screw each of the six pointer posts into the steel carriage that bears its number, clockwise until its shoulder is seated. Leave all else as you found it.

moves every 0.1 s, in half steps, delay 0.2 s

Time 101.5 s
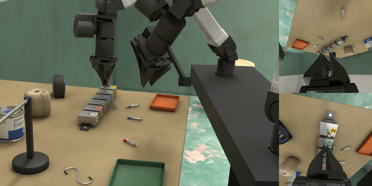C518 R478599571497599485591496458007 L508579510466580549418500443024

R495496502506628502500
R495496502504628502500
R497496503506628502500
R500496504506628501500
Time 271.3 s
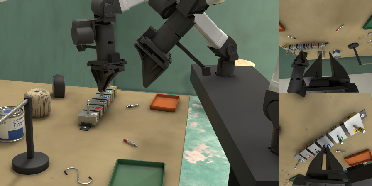C518 R476599559510598484595496530007 L507578507440579506485496401024

R495494502505626504500
R495494502505630504500
R495494502506630502500
R493494501506628502500
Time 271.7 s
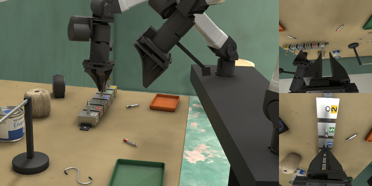C518 R476599559497599485590497457007 L507578507440579506485496401024

R495494502506628502500
R497494503506628502500
R498494504506628502500
R499494506506626502500
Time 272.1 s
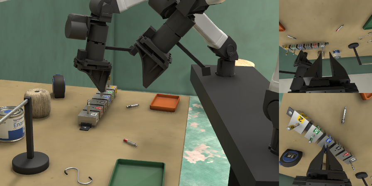C518 R476599559488599497524500403007 L507578507440579506485496401024

R499496506506628502500
R499496506506628501500
R500496504506628501500
R503494499506626501500
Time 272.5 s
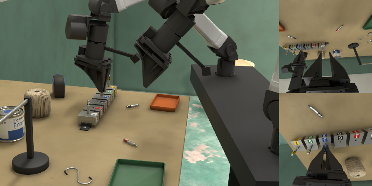C518 R476600559492599512432503427007 L507578507440579506485496401024

R504494495504612500511
R498494504502528501500
R493494506498438504500
R495494496495386502500
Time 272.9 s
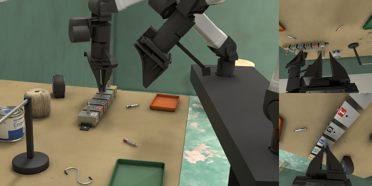C518 R476599559501598518402505481018 L507578507440579506485496401024

R500494489493374501500
R501492494493372501500
R497494492493370501500
R499494493493372501500
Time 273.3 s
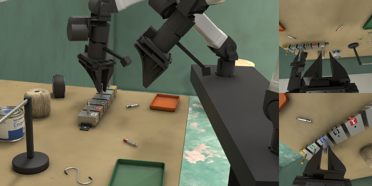C518 R476599558490599509448502415018 L507578507440579506485496401024

R499494493493372501500
R497496492492372503500
R497496492492370503500
R501498494493370501500
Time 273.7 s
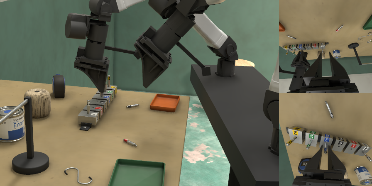C518 R477599558488599497521499402018 L507578507440579506485496401024

R503498497494372499500
R505498498494372499500
R504496495494374499500
R504496495494374499500
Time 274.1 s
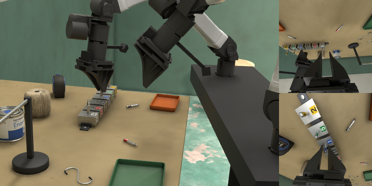C518 R477599558497599485589496455018 L507578507440579506485496401024

R503496497494374499500
R497494501493376501500
R494494504496390500482
R501494494497470501500
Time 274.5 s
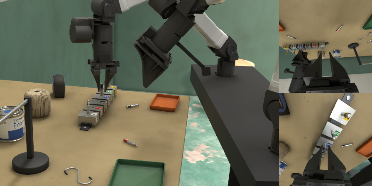C518 R476599559513598486588496548018 L507578507440579506485496401024

R499496487499560502500
R497498497503614503500
R492498503505628504500
R493498501505626504500
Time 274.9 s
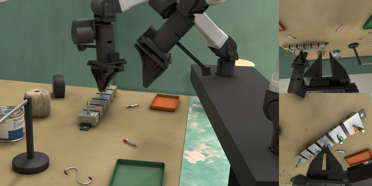C518 R476599558511598485591496541007 L507578507440579506485496401024

R494498499503628503500
R494496499503630503500
R494496499505628504500
R494496499505628504500
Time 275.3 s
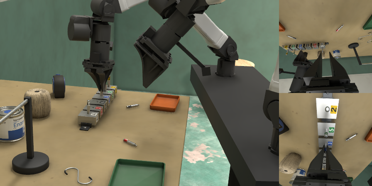C518 R476599559497599485590496456007 L507578507439579506485496401024

R493496501505628504500
R495496502506626502500
R498496504506628502500
R498496504506628502500
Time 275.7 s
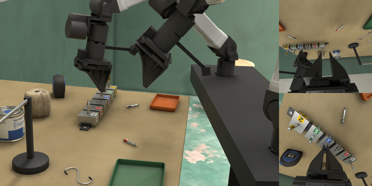C518 R476599559488599497524500403007 L507578507439579506485496401024

R498496506506628502500
R499496506508628501500
R500496504508628501500
R504494500506626501500
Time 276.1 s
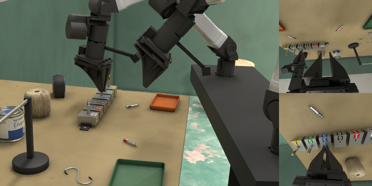C518 R476599559491599510441503419007 L507578507439579506485496401024

R506494496504610502511
R498494504502528501500
R494494508499440502500
R497492497495386502500
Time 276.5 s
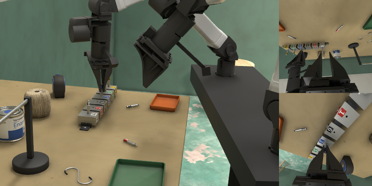C518 R476599559501598517402504483018 L507578507439579506485496401024

R500494489493372501500
R501496494493370501500
R500496496493372501500
R500496496493372501500
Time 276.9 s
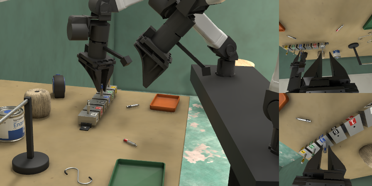C518 R476599558490599511439503421018 L507578507439579506485496401024

R501494494495372502500
R499494493495372502500
R499496493495370502500
R501496494493370501500
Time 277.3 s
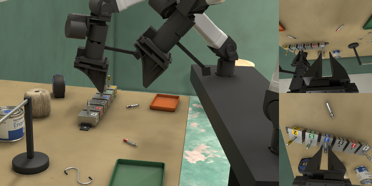C518 R476599558487599497521499402018 L507578507439579506485496401024

R502496494494372499500
R504496495494372499500
R503496497494372499500
R502494496492372499500
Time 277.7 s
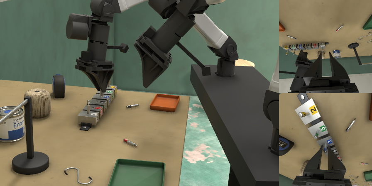C518 R477599558498599485593496464018 L507578507439579506485496401024

R503494497492374499500
R499494502494376499500
R496494505495382502500
R497494501497424501500
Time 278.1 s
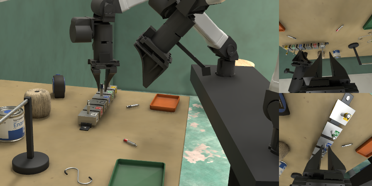C518 R477599559512598485592495538018 L507578507439579506485496401024

R497494501497466501500
R499494502
hold
hold
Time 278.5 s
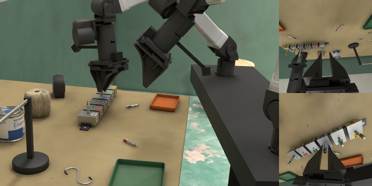C518 R477599559517598490566496575018 L507578507439579506485496401024

R501496494502548501482
R502496486502598501500
R496496494503624503500
R490496502505628504500
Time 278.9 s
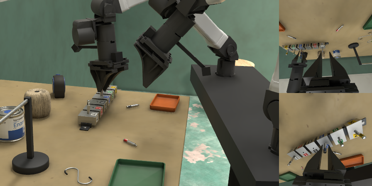C518 R477599559515598488580495560018 L507578507439579506485496401024

R493496501505626504500
R496496500506628502500
R495496502504630502500
R493496501503628503500
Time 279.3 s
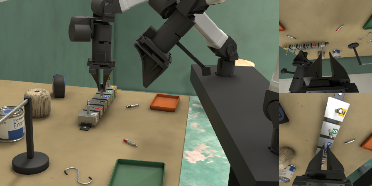C518 R476599559500599484597496477007 L507578507439579506485496401024

R493496501506628502500
R495496502506628502500
R497496503506628502500
R500496504506628502500
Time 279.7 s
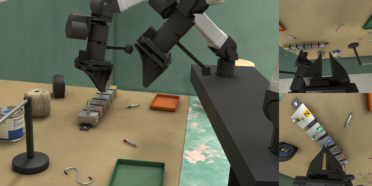C518 R476599559488599495535499406007 L507578507439579506485496401024

R500496504506628502500
R500496504506628501500
R502496505506628501500
R502496505506628501500
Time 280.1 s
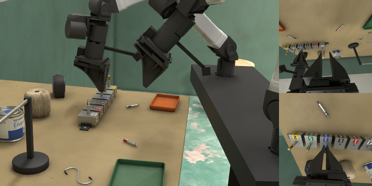C518 R476599559489599509450503413007 L507578507439579506485496401024

R505496498506626501500
R506496492504610500511
R499496502502528501500
R494496504498438504500
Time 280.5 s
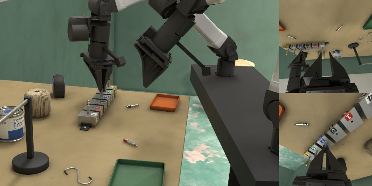C518 R476599558500599517404505472009 L507578507439579506485496401024

R496496494495386502500
R503496488493372501500
R501494492494370499500
R499494493493368501500
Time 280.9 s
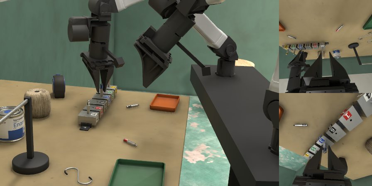C518 R476599558492599512429503429018 L507578507439579506485496401024

R498494495493372501500
R496498494492372503500
R497498492494372504500
R501498494495372502500
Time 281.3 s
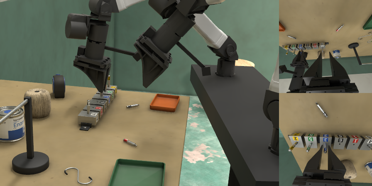C518 R477599558488599500500500400018 L507578507439579506485496401024

R504498495494372499500
R505496498494374498500
R505496498494372498500
R504496495494372499500
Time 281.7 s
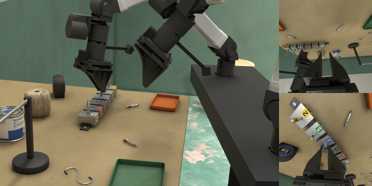C518 R477599558495599486583496445018 L507578507439579506485496401024

R501496494491374500500
R500496496491374500500
R499496502494374499500
R498496506496390500482
